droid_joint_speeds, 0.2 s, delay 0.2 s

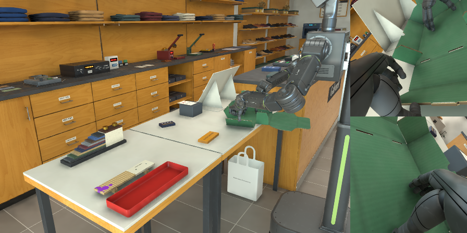R joints 47 42 -85 102 36 -37 25, 453 -67 813, 4 2 -100, 65 76 4, 81, tips 12 -10 103, 18 90 104, 4 87 105, -11 90 102, -24 88 86. L joints 3 57 -30 112 66 -35 -23, 431 213 860, 15 -15 -98, -66 72 -21, 29, tips 13 -11 91, 13 -68 91, 6 -37 63, -8 -34 55, -18 -33 50. Torso joints 790. Base. Camera -146 1662 1372, 54 -78 -31, -83 -56 -3

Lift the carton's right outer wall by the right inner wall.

[0.00, 0.00, 0.00, 0.00, 0.00, 0.00, 0.00, 0.12, 0.000, 0.000, 0.000, 0.000, 0.000, 0.000, 0.001, 0.007, 0.000, 0.000, 0.000, 0.000, 0.000, 0.000, 0.000, 0.35, -0.28, -0.12, 0.18, -0.25, -0.44, 0.33, 0.69, 0.000, 0.000, 0.000, 0.000, 0.000, 0.000, 0.000, 0.000, 0.000, 0.000, 0.000, 0.000, 0.000, 0.000, 0.000, 0.000, 0.000, 0.000, 0.00]
